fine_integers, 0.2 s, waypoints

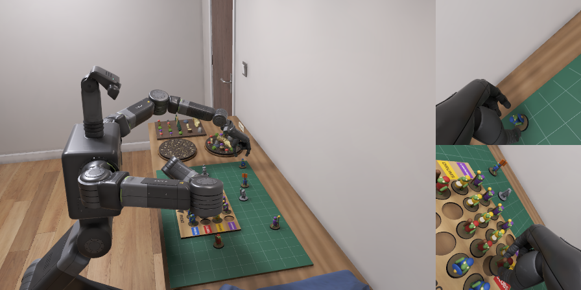R 380 -38 74, 6 -19 -98, 96 29 0, 6, tips 16 30 124, 16 58 126, 6 44 70, -10 41 61, -21 40 56. L 645 368 90, 0 0 -100, -99 11 0, 23, tips 14 -20 125, 15 -73 126, 6 -43 74, -10 -40 66, -21 -39 59. Base. Camera 185 -1206 875, 19 89 -41, 98 -22 -1
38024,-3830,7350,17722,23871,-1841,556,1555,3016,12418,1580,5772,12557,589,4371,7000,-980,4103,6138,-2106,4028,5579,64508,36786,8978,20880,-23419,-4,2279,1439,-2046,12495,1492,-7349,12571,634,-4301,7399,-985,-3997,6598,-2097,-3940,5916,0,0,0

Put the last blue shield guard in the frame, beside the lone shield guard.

38153,-3833,5793,18097,23528,-1952,0,1522,3475,12304,1683,5292,12400,582,4344,7040,-988,4113,6116,-2069,4029,5574,65731,38105,7758,21642,-22779,16,2274,1440,-2057,12496,1478,-7307,12569,629,-4319,7388,-993,-3996,6579,-2067,-3943,5921,1,0,-1
